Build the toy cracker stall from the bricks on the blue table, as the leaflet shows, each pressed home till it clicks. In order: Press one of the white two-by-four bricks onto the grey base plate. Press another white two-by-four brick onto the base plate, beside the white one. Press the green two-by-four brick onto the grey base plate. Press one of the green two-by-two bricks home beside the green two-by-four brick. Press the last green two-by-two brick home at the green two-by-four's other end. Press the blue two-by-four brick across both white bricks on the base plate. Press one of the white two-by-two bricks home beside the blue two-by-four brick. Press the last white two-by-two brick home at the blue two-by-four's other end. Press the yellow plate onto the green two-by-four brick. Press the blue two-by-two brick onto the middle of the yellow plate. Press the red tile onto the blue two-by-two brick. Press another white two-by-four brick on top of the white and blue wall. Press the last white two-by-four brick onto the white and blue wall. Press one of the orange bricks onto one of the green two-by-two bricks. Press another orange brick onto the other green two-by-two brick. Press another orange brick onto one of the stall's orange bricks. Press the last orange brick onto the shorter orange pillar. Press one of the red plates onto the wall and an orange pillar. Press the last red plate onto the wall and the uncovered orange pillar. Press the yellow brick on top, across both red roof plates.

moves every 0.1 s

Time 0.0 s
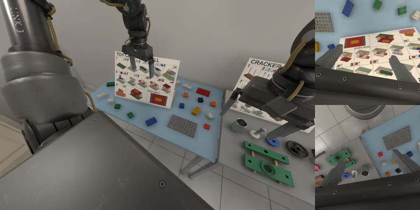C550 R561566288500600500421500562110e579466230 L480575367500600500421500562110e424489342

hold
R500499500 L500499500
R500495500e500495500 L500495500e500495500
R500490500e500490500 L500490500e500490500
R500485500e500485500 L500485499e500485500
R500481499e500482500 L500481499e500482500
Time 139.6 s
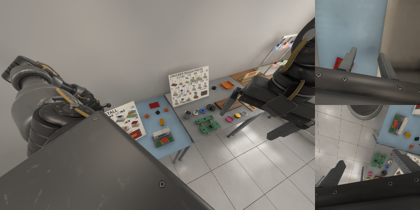C550 R561565288500600500421500562110e579466230 L393682360506600502536500407051e379556335

L452505471
L452505469501500499500
L452505469501501499500
L454506469501501498500
L454508468
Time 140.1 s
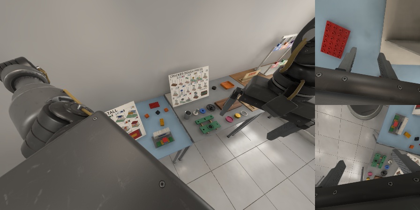C550 R561565289500600500421500562110e579466230 L370685345508600503535500406051e376554332

L456509467
L462508461
L469506455e499524494
L479503455
L482501453500499501500
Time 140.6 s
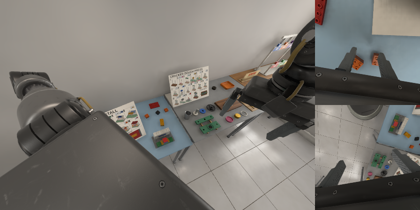C550 R561566288500600500421500562110e579466229 L351689322509600503535500406051e377565331

L489501462
L496502478
L498502489
hold
L500500500
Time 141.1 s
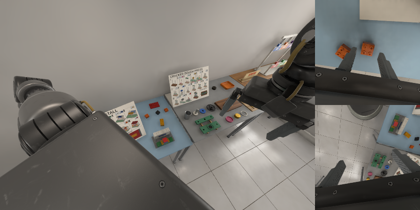C550 R561566288500600500421500562110e579466230 L349689314508600503535500406051e376569328

hold
L500501500
L500506500
L501513499
L501518499
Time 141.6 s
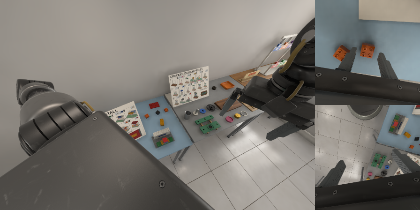C550 R561566288500600500421500562110e579466230 L350693314508600503535500406051e376572328

L500519499500500500466
L500514500
L500507500
L500502500
hold
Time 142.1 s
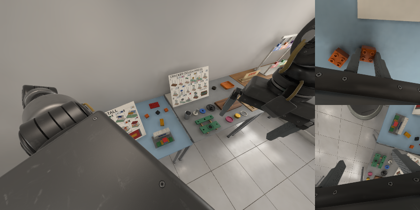C550 R561566289500600500421500562110e579466230 L349698314508600503535500406031e377578326

hold
hold
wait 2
L500493499
L500484498500498501500
L498478490500493500500
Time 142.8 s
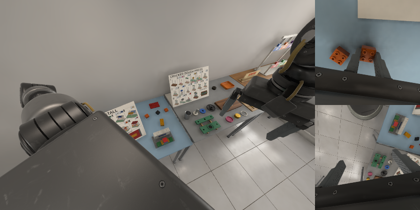C550 R561566288500600500421500562110e580466230 L349695313508600503536500407031e377575327

L499480480500489500500
L497486467500485500500
L497494457500484500500
L498499449500488499500
L502501445500493499500
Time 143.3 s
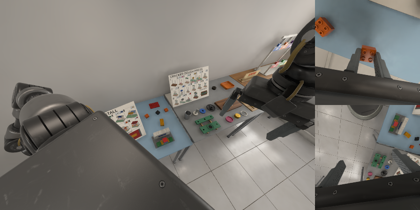C550 R561566288500600500421500562110e579466230 L348689295507600505557500418031e374576322

L513500447e493517478
L526500453500501500500e495510484
L540499467e499505495
L550500482500502500500
L556501493500503500500
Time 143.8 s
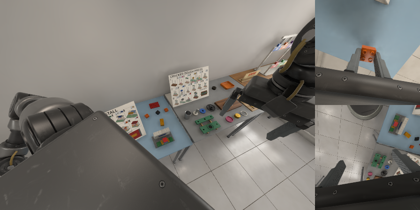C550 R561565289500600500421500562110e579466230 L364689275507600505557500418031e373581317

L556500500
L556500506499502499500
L555499509499503499500
L556499514500503500500
L554499518500503500500
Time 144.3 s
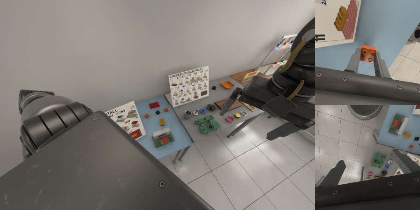C550 R561565289500600500421500562110e579466230 L393689278507600505553500415031e375581322

L553499523500503500500
L551499526500503499500
L550500526500503499500
L550501525e514504517
L551501525499502500500
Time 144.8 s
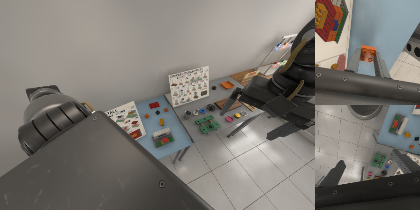C550 R561565289500600500421500562110e579466230 L420689291508600505549500413031e381581329

L551501525499503500500
L550500525
L551500523500502500500
L553500522500503500500
L553500519
